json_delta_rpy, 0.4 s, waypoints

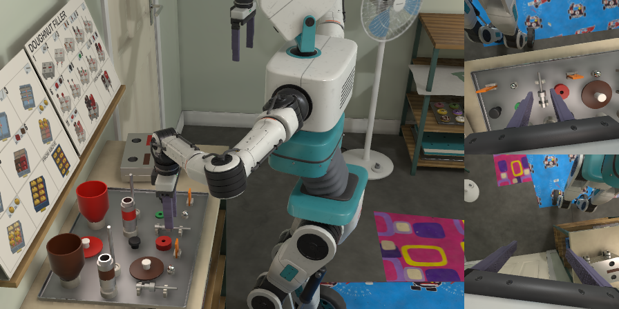R 381 -336 297, 0 0 -100, 0 100 0, 128. L 327 375 58, 0 -1 -100, -29 96 -1, 45. Base. Camera -351 1618 1128, 31 -79 -52, -93 -37 1

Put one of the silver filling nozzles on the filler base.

{"right": {"position": {"x": 0.1, "y": 0.0, "z": 0.0}}, "left": {"position": {"x": 0.6, "y": -1.1, "z": -12.9}, "rotation": {"roll": 0.1, "pitch": 0.0, "yaw": 0.0}}}
